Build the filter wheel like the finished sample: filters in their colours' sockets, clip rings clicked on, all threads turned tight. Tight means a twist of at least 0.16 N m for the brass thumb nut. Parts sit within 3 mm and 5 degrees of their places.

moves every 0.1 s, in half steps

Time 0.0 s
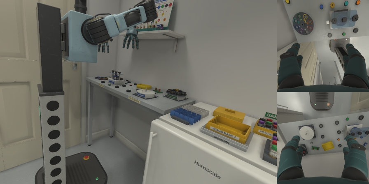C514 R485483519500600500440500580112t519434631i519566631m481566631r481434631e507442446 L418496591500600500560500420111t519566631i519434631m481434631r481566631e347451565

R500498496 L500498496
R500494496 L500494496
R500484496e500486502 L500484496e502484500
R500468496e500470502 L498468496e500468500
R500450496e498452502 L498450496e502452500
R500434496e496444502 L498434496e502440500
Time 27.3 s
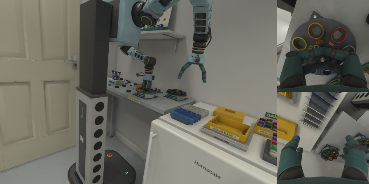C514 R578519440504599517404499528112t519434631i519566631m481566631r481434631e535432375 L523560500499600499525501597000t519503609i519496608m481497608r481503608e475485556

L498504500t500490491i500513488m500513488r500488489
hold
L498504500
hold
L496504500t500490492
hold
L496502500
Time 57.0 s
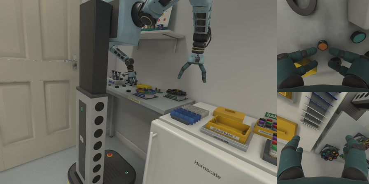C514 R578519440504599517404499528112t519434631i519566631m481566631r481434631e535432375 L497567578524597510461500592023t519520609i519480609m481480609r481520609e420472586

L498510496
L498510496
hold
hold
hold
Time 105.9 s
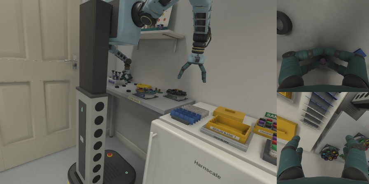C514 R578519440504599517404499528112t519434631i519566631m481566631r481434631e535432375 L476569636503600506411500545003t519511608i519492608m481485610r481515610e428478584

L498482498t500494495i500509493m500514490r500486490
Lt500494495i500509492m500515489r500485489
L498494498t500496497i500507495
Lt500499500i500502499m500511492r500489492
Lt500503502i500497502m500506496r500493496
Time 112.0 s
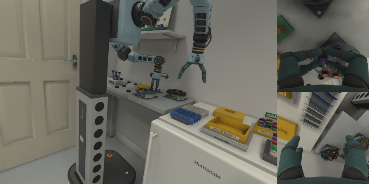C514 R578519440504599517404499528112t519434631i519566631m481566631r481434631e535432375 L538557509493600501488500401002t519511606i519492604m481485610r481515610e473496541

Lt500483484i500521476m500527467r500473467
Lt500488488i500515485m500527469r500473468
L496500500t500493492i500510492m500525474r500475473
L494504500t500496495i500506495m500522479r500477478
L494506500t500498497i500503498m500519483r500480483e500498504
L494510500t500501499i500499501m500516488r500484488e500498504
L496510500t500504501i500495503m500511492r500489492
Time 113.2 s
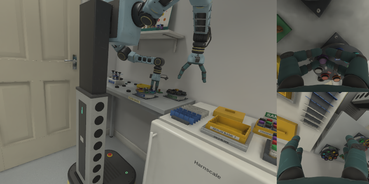C514 R578519440504598517404499528112t519434631i519566631m481566631r481434631e535432375 L538560509493600501488501401001t519511605i519493604m481485609r481515610e473496541

L498506500t500485486i500519479m500527468r500473468
L498502500t500491490i500511490m500526471r500474471
L498500500t500494493i500508493m500524476r500476476
Lt500497496i500505496m500521481r500479481
Lt500500498i500501499m500518486r500482486
Lt500502500i500497502m500514490r500486490
Lt500505502i500493504m500509494r500491494
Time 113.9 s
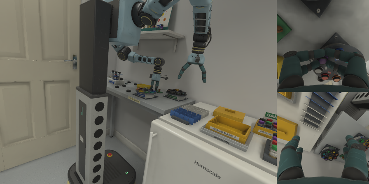C514 R578519440504599517404499528112t519434631i519566631m481566631r481434631e535432375 L538560509493600501488500401000t519510605i519496601m481485609r481515610e473496541

Lt500507504i500490507m500504498r500496498
Lt500503502i500495504m500507496r500493496
Lt500494496i500507495m500516488r500484488
Lt500485487i500518482m500524476r500476476
Lt500484484i500521477m500527468r500473468
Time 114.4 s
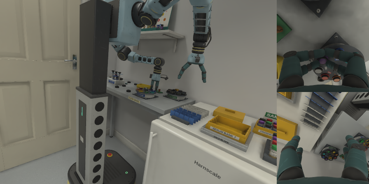C514 R578519440504599517404499528112t519434631i519566631m481566631r481434631e535432375 L538560509493600501488500401000t519508604i519498600m481485609r481515610e473496541

Lt500489489i500513487m500527470r500474470
Lt500493492i500510491m500525474r500475474
Lt500502498i500498500m500516486r500484486
Lt500513504i500484507m500501497r500499497
Lt500516505i500478508m500495500r500505500
Lt500512504i500481507m500494500r500506500
Li500490504m500494501r500507501
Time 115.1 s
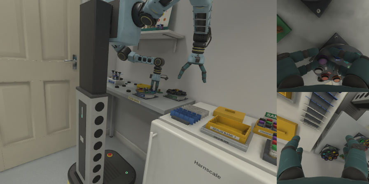C514 R578519440504599517404499528112t519434631i519566631m481566631r481434631e535432375 L538560509493600501488500401024t519522609i519481608m481482609r481517609e473496541

L496498500t500501500i500497501m500497500r500503500
Lt500499500m500499500
L496498500i500501500
L496496500
L494488504498498500500t500499500
L487476513498496500500t500499500i500501500
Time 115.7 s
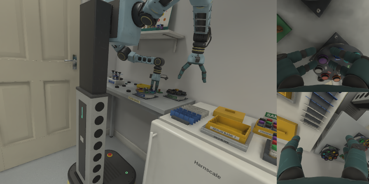C514 R578519440504599517404499528112t519434631i519566631m481566631r481434631e535432375 L538559510493600501488500401027t519522609i519478609m481480609r481521609e472496542

L475466532498490504500
L457462558500482506500t500499500i500501500
L441464585501474510500
L428470606501468512500
L421478617499464516500e434502572
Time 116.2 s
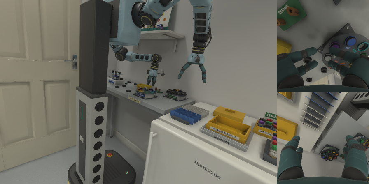C514 R578519440504598517404499528112t519434631i519566631m481566631r481434631e535432375 L530553521489599499500499400025t519521609i519479609m481480609r481521609e465498551

L418486623499464516500
L416492625499462516500
L414498627497462516500
L414502625497462516500
L412506626495462516500
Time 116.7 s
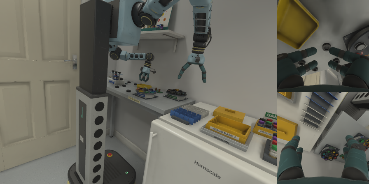C514 R578519440504598517404499528112t519434631i519566631m481566631r481434631e535432375 L515552544480598494525499403024t519520609i519480609m481480609r481521609e450498563

L410510624495462516500
L408514622495462516500e429480542
L405516618495462514500
L403520614493462515500
L402524606493464513500
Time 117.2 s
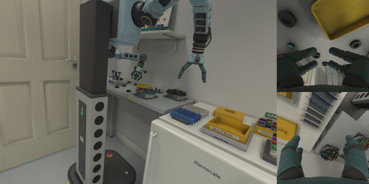C514 R578519440504598517404499528112t519434631i519566631m481566631r481434631e535432375 L498554568473595484549499413024t519520609i519480609m481480609r481521609e436495571

L402530598493466513500
L406534584495470510500
L415536567495474508500
L428536550497480506500
L442538533496484504500
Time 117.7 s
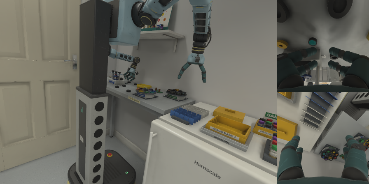C514 R578519440504599517404499528112t519434631i519566631m481566631r481434631e535432375 L482560582471592475564499423024t519520609i519480609m481480609r481521609e426492574

L459534519
L475528510
L486520503
hold
Lm500499502
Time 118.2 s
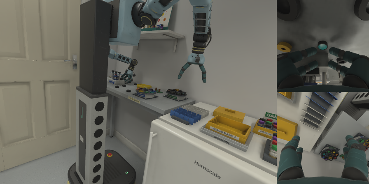C514 R578519440504599517404499528112t519434631i519566631m481566631r481434631e535432375 L476566586471591472569499427024t519520609i519480609m481481607r481521609e424493573

L496502496500500500500m500498502
Lm500498503
Lm500497503
hold
Lm500497503
Lm500496504
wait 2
L496484500500504500500
L497464506500512500500m500496504
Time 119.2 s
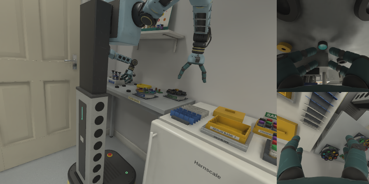C514 R578519440504599517404499528112t519434631i519566631m481566631r481434631e535432375 L476565587470591472568500427024t519520609i519480609m481480610r481521609e425493573

L498440522502534500500m500496503
L499422540502558500500
L496420554502582500500m500501499
L493426559500598500500m500502498r500499500e501454536
L484436555500606500500m500502497
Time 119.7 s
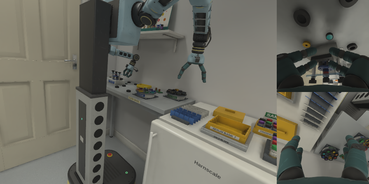C514 R578519440504599517404499528112t519434631i519566631m481566631r481434631e535432375 L475552595462592488530500405024t519520609i519480609m481478611r481521609e425487578

L476444550500610498500m500502498
L467450543500612498500
L463454537500612498500
L462458531500614498500
L460460525498612498500
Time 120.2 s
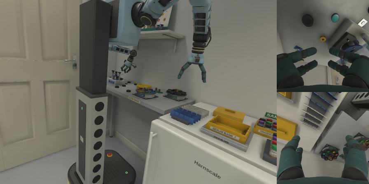C514 R578519440504599517404499528112t519434631i519566631m481566631r481434631e535432375 L470542604466592517457501410024t519520609i519480609m481480609r481520609e416478583

L459460519496612496500
L457462514496612496500
L456462508494614497500
L454462504494614497500
L454460498492612499500
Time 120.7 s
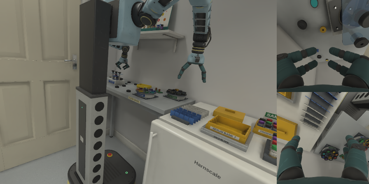C514 R578519440504599517404499528112t519434631i519566631m481566631r481434631e535432375 L462535607488594532407500464024t519520609i519480609m481480609r481520609e398463582

L451460492492612499500
L451458484492612501500
L446458478490612501500
L444456472490612503500
L439456467488612505500e453386436
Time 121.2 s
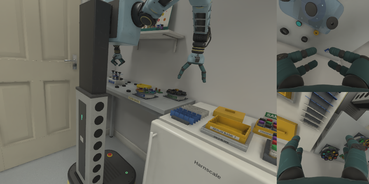C514 R578519440504599517404499528112t519434631i519566631m481566631r481434631e535432375 L453527604510596527407500537024t519520609i519480609m481480609r481520609e383440574

L437454461488612505500e462394431
L432454457491612507500e468404426
L432456455491606507500
L434460455493596509500
L442472457495582508500
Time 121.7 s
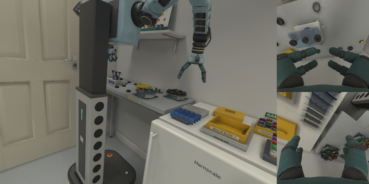C514 R578519440504599517404499528112t519434631i519566631m481566631r481434631e536432375 L440519595518598510453500588024t519520609i519480609m481480609r481520609e377422560

L451486462495566508500
L466500473497544506500
L479510484496526504500
L489512493498512502500
hold
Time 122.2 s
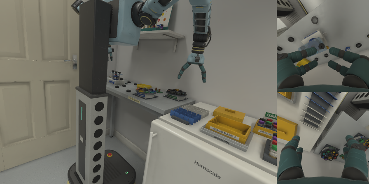C514 R578519440504599517404499528112t519434631i519566631m481566631r481434631e535432375 L435519591517598504477500597024t519520609i519480609m481480609r481520609e376418555

L498502498500502500500
hold
hold
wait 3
L500502500
L502502500
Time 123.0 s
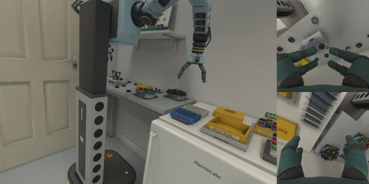C514 R578519440504599517404499528112t519434631i519566631m481566631r481434631e535432375 L435520591517598504477500597024t519520609i519480609m481480609r481520609e376418555

hold
hold
hold
B500501500
B500509500
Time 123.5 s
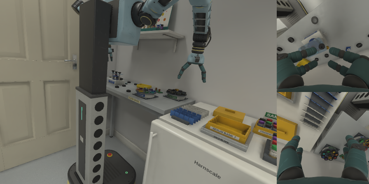C514 R578519440504599517404499528112t519434631i519566631m481566631r481434631e535432375 L435520591517598504477500597024t519520609i519480609m481480609r481520609e376418556

B500523501
B500536502
B500543502
B500540501
B500529501
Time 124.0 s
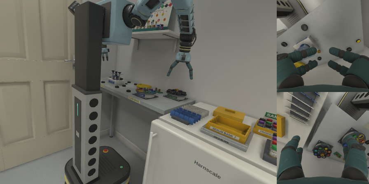C514 R564518455505599516404500528112t519434631i519566631m481566631r481434631e524432387 L421521606518598503477501597024t519520609i519480609m481480609r481520609e364418568

hold
hold
hold
hold
hold
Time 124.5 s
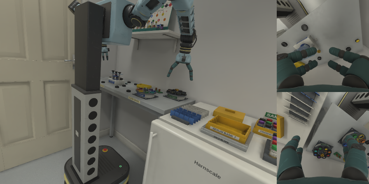C514 R566520453504598517404499528112t519434631i519566631m481566631r481434631e522432390 L422519604517599504477500597024t519520609i519480609m481480609r481520609e362418570

hold
hold
hold
hold
L504496498
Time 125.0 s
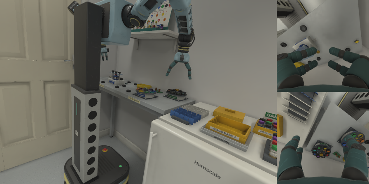C514 R565519455504599517404499528112t519434631i519566631m481566631r481434631e522432390 L421520605517598504477500597024t519520609i519480609m481480609r481520609e362418570

L501490512500492500500
L499486534502482498500
L499490564502460496500
L501498590503440494500
L505516610505420492500
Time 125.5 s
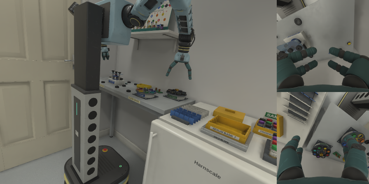C514 R564519455504599517404499528112t519434631i519566631m481566631r481434631e522432390 L421518615518598508457500590024t519520609i519480609m481480609r481520609e362419572

L508532620507406489500
L510552620509398489500
L507566616511392491500
L507580612513392493500
L507590608516392495500
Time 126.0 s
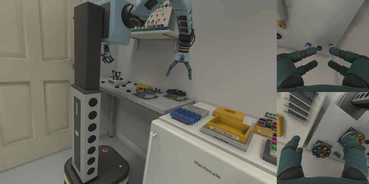C514 R565519455504599517404499528112t519434631i519566631m481566631r481434631e522432390 L423529638512596524410500543024t519520609i519480609m481480609r481520609e366432583

L504600602518394497500
L504604598518396499500
L502608596516400501500
L500610594516404503500
L499604588514414503500
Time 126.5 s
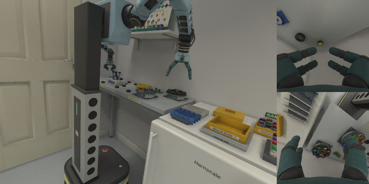C514 R565519455504599517404499528112t519434631i519566631m481566631r481434631e522432390 L423547656494594534401500484024t519520609i519480609m481480609r481520609e377457593

L496596579512426503500
L495580565510442503500
L494566551508458503500
L495546533506472503500
L496532520
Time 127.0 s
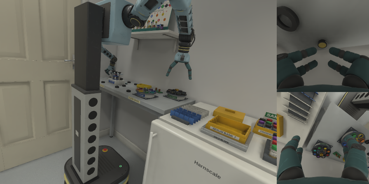C514 R565519455504599517404499528112t519434631i519566631m481566631r481434631e522432390 L422564669479592534415500447024t519520609i519480609m481480609r481520609e394475596

L497518510502492502500
hold
hold
hold
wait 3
L498508500
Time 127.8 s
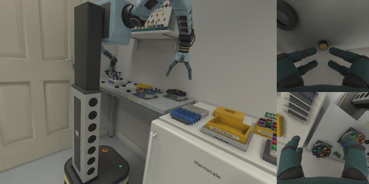C514 R565519455504599517404499528112t519434631i519566631m481566631r481434631e522432390 L422565670478591534417500445024t519520609i519480609m481480609r481520609e398477596

L494514502
L494514502
hold
L498504500
hold
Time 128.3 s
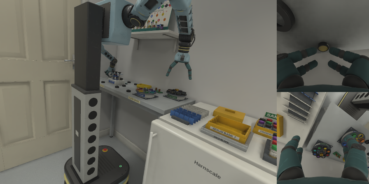C514 R565519455504599517404499528112t519434631i519566631m481566631r481434631e522432390 L421567671478591534417500445024t519520609i519480609m481480609r481520609e399479596

hold
hold
Lt500494500i500505501m500505500r500494500
Lt500490500i500510501r500490500
Lt500495500i500507500m500505500r500495500
Lt500499500i500500499m500505500r500495500
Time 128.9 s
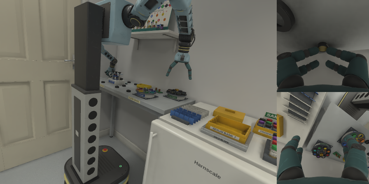C514 R565519455504599517404499528112t519434631i519566631m481566631r481434631e522432390 L421567671478591534417500445013t519514610i519485610m481484609r481513609e400479596

Lt500501499i500499499m500505500r500497500
Lt500498499i500503499m500502499r500498499
Lt500496498i500506497m500502497r500497497
hold
L500498498i500506497m500502498r500497498
L504492496502502500500i500507497m500502499
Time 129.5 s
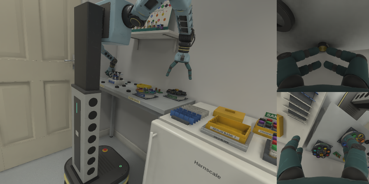C514 R565519455504599517404499528112t519434631i519566631m481566631r481434631e522432390 L421567671478591534416500445013t519515609i519485609m481489607r481509607e400479596

L513484489502506500500t500495497i500507496
L528472476500512500500e472476504
L547458458500520500500
L569446432498530500500
L587438411498540500500t500494497i500509495m500502499r500498499
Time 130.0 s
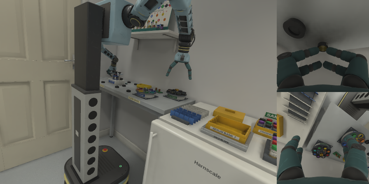C514 R565519455504599517404499528112t519434631i519566631m481566631r481434631e522432390 L428562666481591536412500453013t519514609i519485610m481490606r481508606e394474596

L598438392498548500500t500494496i500510493m500503498r500497498
L603438381498552498500t500493496i500511493m500504498r500496498
L602442375498554498500t500492494i500512491m500504497r500496497
L600446371498556498500i500513491
L598450368498556500500t500491494i500515490m500504497r500496497
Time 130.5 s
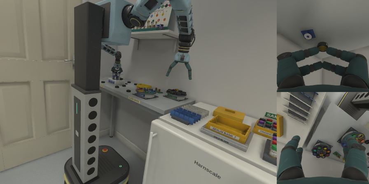C514 R565519455504599517404499528112t519434631i519566631m481566631r481434631e522432390 L447551645494591540401500484013t519514609i519485610m481493605r481505605e387468596

L595454366498556500500
L593458362498558500500i500515489r500496497
L591462360498558500500
L589466358498558500500e527516506
L586470355498558500500
